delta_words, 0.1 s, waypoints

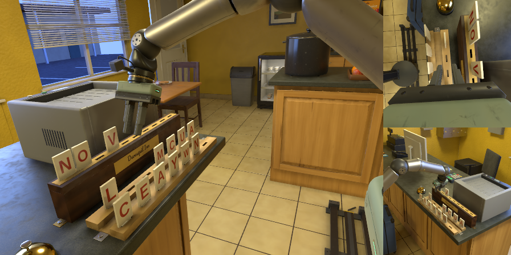R -168 231 624, -22 91 -35, -89 -4 45, 24. Base. Camera 405, -2 35 94, 100 7 0

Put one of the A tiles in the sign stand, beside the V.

R right 40 down 30 near 23 tipnear 2 tipleft 1 B500500500
